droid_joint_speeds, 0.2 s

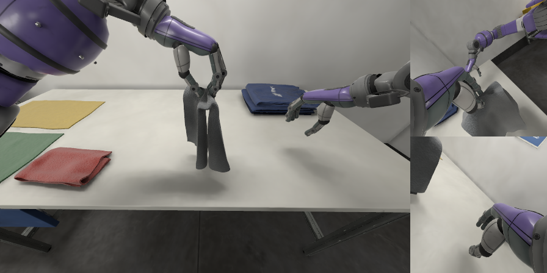R joints 122 77 -74 113 86 -58 13, 544 -281 934, 13 6 -99, 90 42 14, 50, tips 15 14 124, 21 79 125, 4 79 125, -13 80 122. L joints 129 33 -62 91 117 -77 -27, 500 -1 1052, 0 -20 -98, 0 98 -20, 9, tips 17 -37 123, 21 -61 125, 4 -61 124, -12 -57 122. Torso joints 278. Base. Head 0 40. Camera 209 0 1169, 76 0 -64, 0 -100 0

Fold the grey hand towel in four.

[0.00, 0.00, 0.00, 0.00, 0.00, 0.00, 0.00, 0.48, 0.000, 0.000, 0.000, 0.000, 0.000, 0.000, 0.000, 0.000, 0.000, 0.000, 0.000, 0.000, 0.00, 0.00, 0.00, 0.00, 0.00, 0.00, 0.00, 0.99, 0.000, 0.000, 0.000, 0.000, 0.000, 0.000, 0.000, 0.000, 0.000, 0.000, 0.000, 0.000, 0.000, 0.000, 0.000, 0.00, 0.00, 0.00]
